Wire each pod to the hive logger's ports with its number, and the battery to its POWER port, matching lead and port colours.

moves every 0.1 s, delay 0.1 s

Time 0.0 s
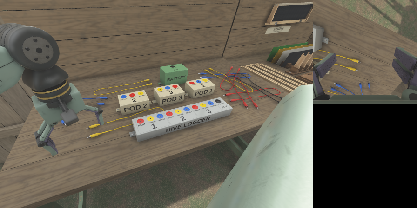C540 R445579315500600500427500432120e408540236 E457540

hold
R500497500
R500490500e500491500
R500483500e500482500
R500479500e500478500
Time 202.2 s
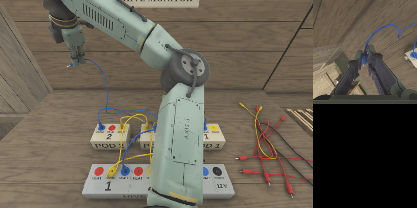C540 R425547381471587540570547446011e516539330 E500540

R495495515521487496500e507515505
R496499510519489495500e508515505
R497503507517490495500
R498504505513492496500
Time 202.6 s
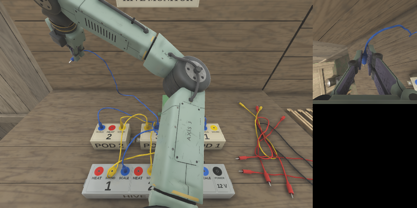C540 R423545386468575558581554476011e519544332 E500540

R499504503508495498500
hold
hold
hold
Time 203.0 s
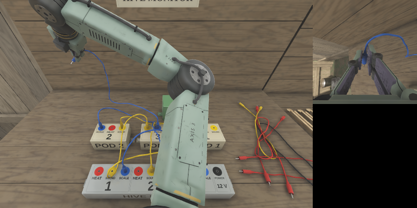C540 R423547387466569563583553487011e522546332 E500540

hold
B499498500
B496495500
B493492500
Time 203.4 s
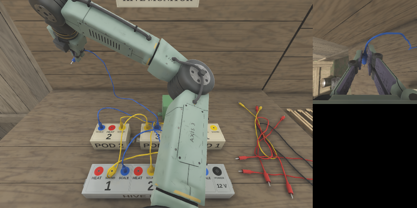C540 R423547387466570563583553486011e522546332 E500540

B490488500
B487484500
B484481500
B481477500
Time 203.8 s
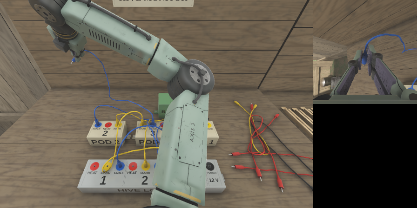C540 R423547387466570563583553486011e521546333 E500540

B479474500
B477471500
B474468500
B472466499
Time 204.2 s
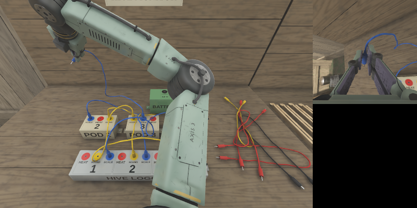C540 R423547387466570563583553486011e520546334 E500540

B471464499
B470463500
B467460500
B466458500
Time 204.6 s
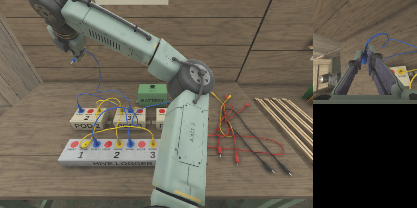C540 R423547387466570563583553486011e520546334 E500540

B465457500
B465457500
B463455500
B463455499
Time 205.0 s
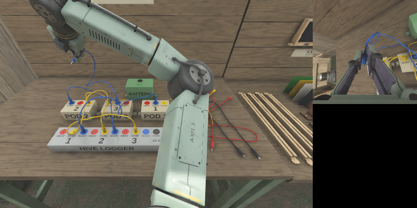C540 R423547387466570563583553486011e520546334 E500540

B463455499
B463455500
B463455500
B464456500
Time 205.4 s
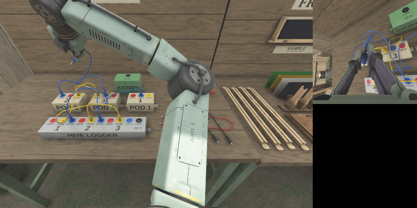C540 R423547387466570563583553486011e520546334 E500540

B466458500
B466458500
B467460499
B469462499
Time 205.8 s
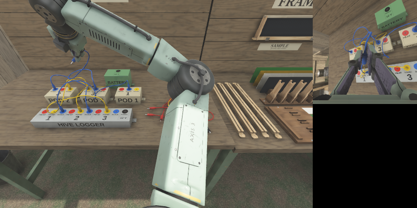C540 R423547387466570563583553486011e520546334 E500540

B471465500
B474468500
B475469500
B478473500
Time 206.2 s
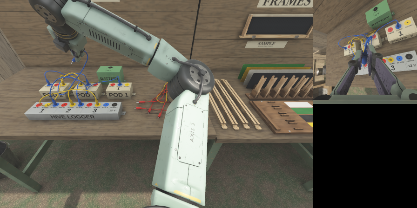C540 R423547387466570563583553486011e520546334 E500540

B481476500
B483479500
B486482500
B488486500
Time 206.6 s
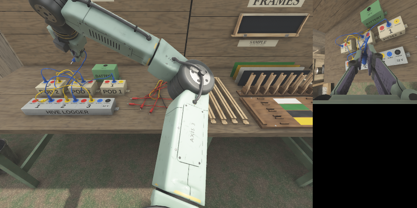C540 R423547387466570563583553486011e521546333 E500540

B491490500
B495494500
B498497500
hold
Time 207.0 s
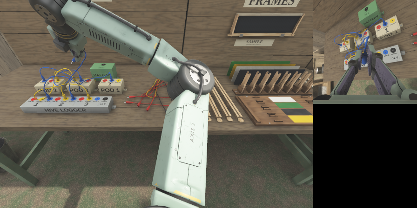C540 R423547387466570563583553486011e522546333 E500540

hold
hold
hold
R500504501506497498500
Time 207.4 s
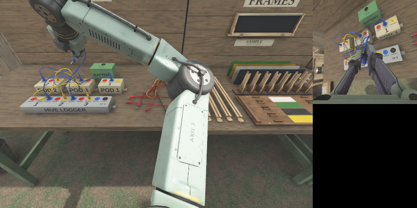C540 R423547387466570563583553486011e522546332 E500540

R500510503513494495500
R501516503518492492500
R501521501521491491500
R502525499522492490500
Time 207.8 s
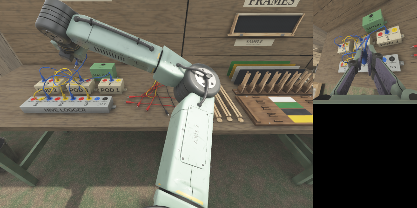C540 R423552388465559573588547504011e526549332 E500540

R502530497522492489500
R502533496521493489500e516508496
R503536496520495488500
R503538497520496488500
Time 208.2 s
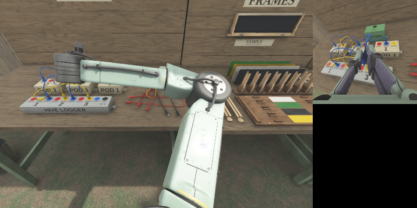C540 R424565387464538585593527527011e534554331 E500540

R501538499519497489500
R500541502516498491500
R499543506513499492500
R497540514508500495500
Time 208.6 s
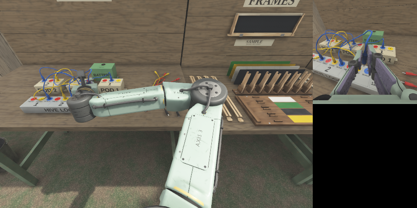C540 R424582387465520592594504535011e535559332 E500540

R495533520
R494523523
R494513521
R496504513
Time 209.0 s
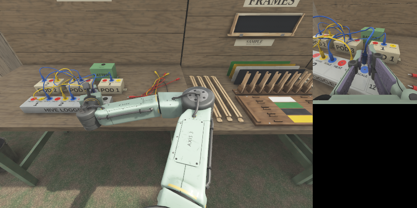C540 R422595396466517593594500534011e532568335 E500540

hold
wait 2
R500500500
hold
R500504500
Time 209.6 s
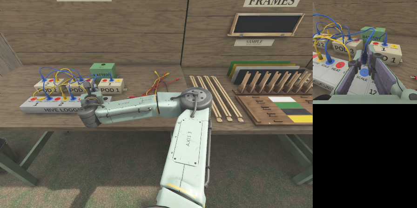C540 R421595398466517593594500534011e531569335 E500540

R500509500500500499500
R500513500500500498500
R500513500
R500511500
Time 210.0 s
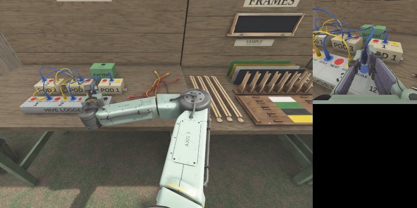C540 R421599398466518592594498534011e530570336 E500540

R500509500
R500506499
R500504499
hold
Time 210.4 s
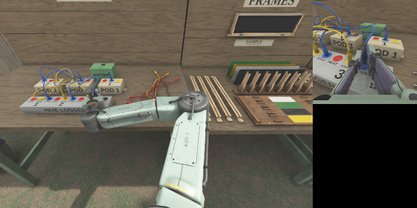C540 R421602398467517593594498534011e530573336 E500540

hold
R500506500499499499500
R500511500498499499500
R500515501496500499500
R500516501495500498500
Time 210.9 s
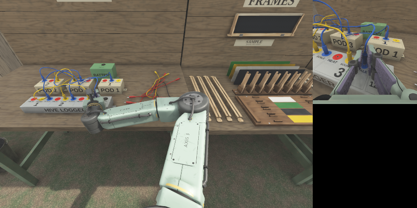C540 R421604398466517592594498535011e530573336 E500540

R500516501
R500515500496500499500
R501505500499501500500e500497500
R501499500501500501500
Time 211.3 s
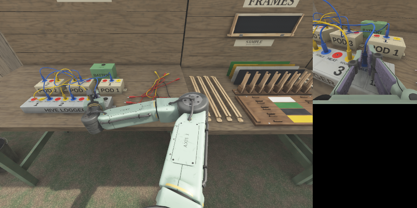C540 R421605398466518592594498535011e530574336 E500540

R501498500501500500500
hold
hold
R500498500501500500515
hold
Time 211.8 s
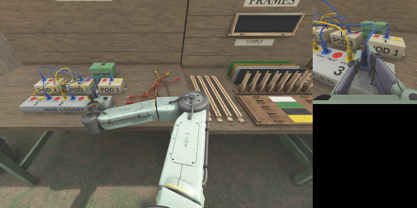C540 R421604398466518592594498535011e530573336 E500540

hold
hold
hold
R500500500
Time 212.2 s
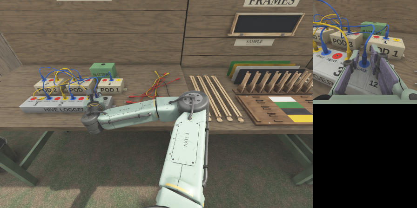C540 R421604398466517593594498535026e530573336 E500540

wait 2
R505495489
R510488478499500501500
R516477471495501504500
R520471471491501507500
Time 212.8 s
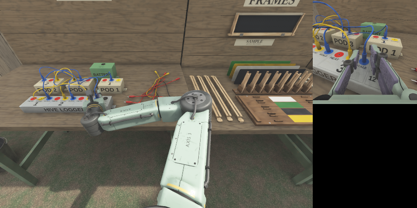C540 R423601393466517592594498535026e532571335 E500540

R522469479485502511500
R522472490480504514500
R522475498478505515500
R522477503478506515500
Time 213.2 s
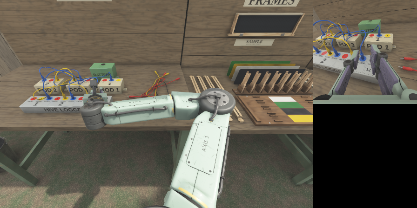C540 R432589384465531589593519530026e544566329 E500540

R523479507478508515500
R524482509478509515500
R526484510478510514500
R526486511478510512500
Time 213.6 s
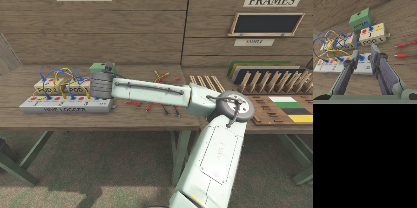C540 R442580387465551579588547508026e551565324 E500540

R527488512478512512500
R526490512479513511500e502496498
R527492512479513510500e500494499
R527493512478514509500
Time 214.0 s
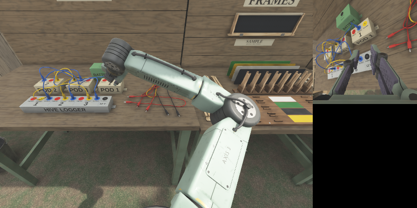C540 R454575392467568565577560477026e553565323 E500540

R526496511479515508500
R526496511479516507500
R526498511479517506500
R526500511480518505500
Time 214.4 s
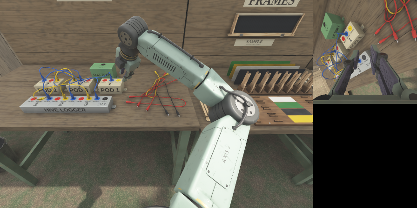C540 R465573396469583547560555442026e552563324 E500540

R525503510480519503500e488487505
R523504509480518502500
R520505507482517501500
R517507506484516500500
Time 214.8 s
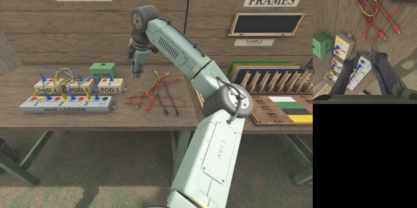C540 R476573401474593528538536415026e547559326 E500540

R513508505487515499500
R510507504489512499500
R506504502493507499500
R502501501
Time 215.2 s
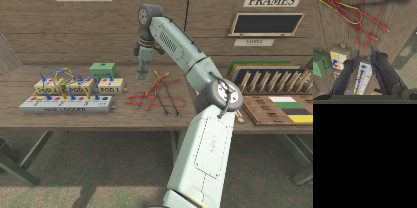C540 R482576403478597512518517403026e541557329 E500540

R500500500
hold
B501500500
B509499500
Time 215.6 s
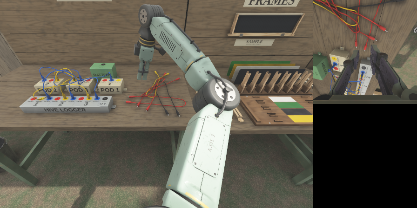C540 R483576403479597511516514402026e540557329 E500540

B524498500
B539497500
B549496500
B552495501
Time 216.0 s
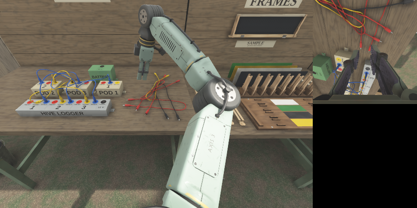C540 R483576403479597511516515402026e540557329 E500540

B544495501
B532497500
B515499500
hold
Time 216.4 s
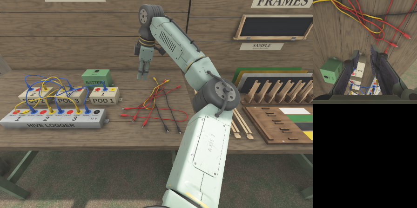C541 R483577403479597511516514402026e540557328 E500540

hold
hold
hold
hold
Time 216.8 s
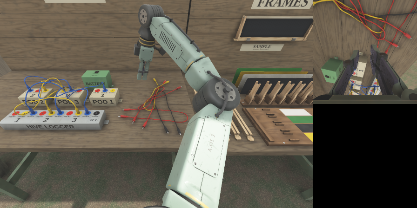C540 R483576403479597511516514402026e540557329 E500540

hold
R503504501496505499500
R506509503491509499500e491493502
R506514503490510498500e490492502
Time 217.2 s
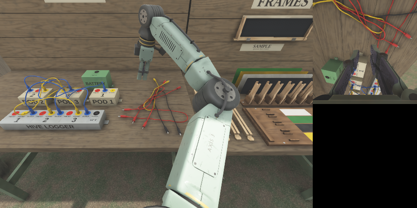C540 R483577403480598509513512402026e539557329 E500540

R506516503492510498500e492496503
R504519502495506499500
R503519501
R501512500
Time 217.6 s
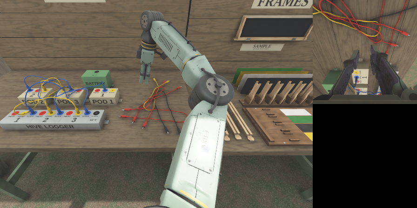C540 R485584404483598500501500400026e537556330 E500540

hold
R500500500
hold
hold
hold
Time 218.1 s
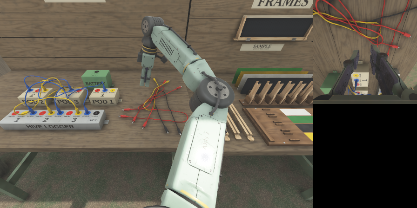C540 R486587404482598500501500400026e538558330 E500540

R490502494
R480506487500499500500
R472513481500498500500
R468520478e504510501
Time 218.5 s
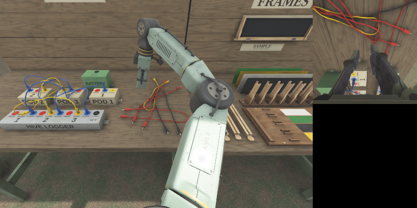C540 R480589401483598500502500400026e538559330 E500540

R470523480500499500500e503510501
R475521483500499500500e501511502
R480521487e500511502
R486518491
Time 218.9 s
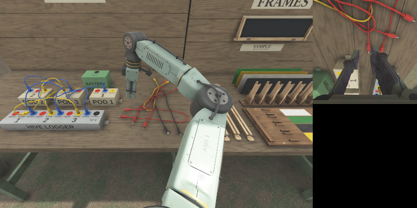C540 R468599393483599500503500400026e539564331 E500540

R493511495
R498503498500499501500
hold
hold
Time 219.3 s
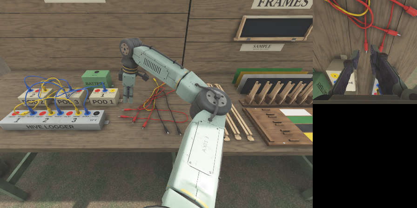C540 R465602391482598500504501400026e539566331 E500540

R499516499499497500500
R498532498499495500500
R499536499500495500500e504518500
R500527500e504512499
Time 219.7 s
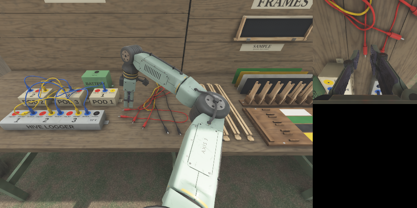C540 R465611390482598498509500400026e540571332 E500540

R500519499500499500500e503508499
R500513500e501507500
R500507500e499503501
R500503500
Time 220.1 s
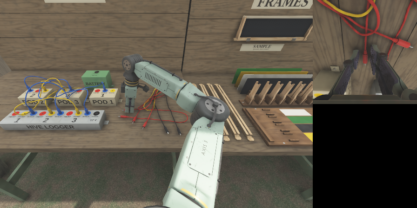C540 R465618390482598498510500401026e541575331 E500540

hold
hold
R500501500500500500474
hold
hold
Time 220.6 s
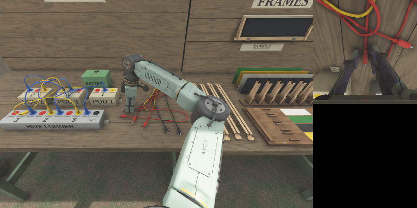C540 R465618390483598498510500401026e541574331 E500540

hold
R500501500
hold
hold
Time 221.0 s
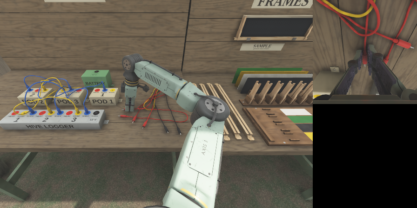C540 R465618390483598498510500401012e541574331 E500540

hold
hold
hold
R501487500
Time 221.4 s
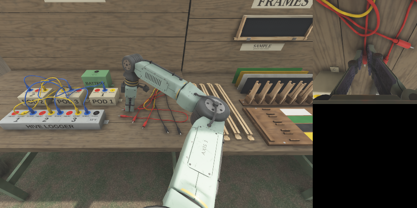C540 R465618390483598498510500401011e541574331 E500540

R502472500
R505455500503498501500
R509445499507495502500e508474493
R512444499513491505500e521477485
